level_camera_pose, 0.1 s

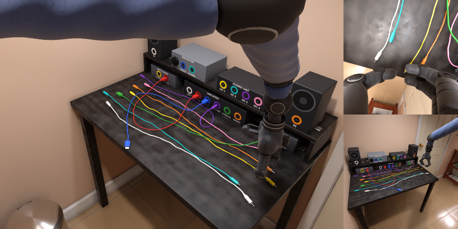R 307 691 638, 7 100 -1, 52 -3 85, 18, tips 0 -21 159, 15 19 160, -15 20 161. Base. Camera 775, 1 60 80, 100 -1 0
R577673410507600499552497585018t500500500i500500500m500500500 B500500500

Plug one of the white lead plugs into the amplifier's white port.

R574673405506600497565498576019
